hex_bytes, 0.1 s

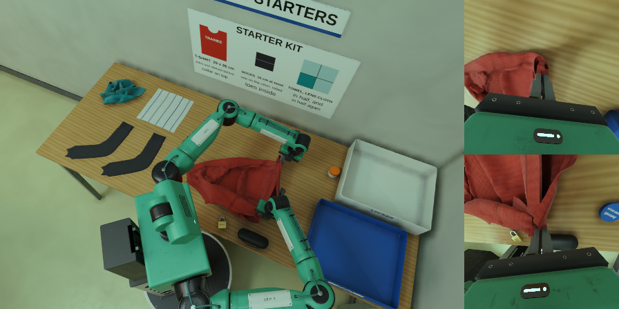R 174 1357 424, -24 96 11, 90 26 -35, 4. L 303 1360 720, -24 97 9, 89 25 -37, 4. Base. Camera 2303, 2 88 48, 100 -3 0

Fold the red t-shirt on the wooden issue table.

8158748488277FE7F2FC681486D84F82B8007FFF9F800800800
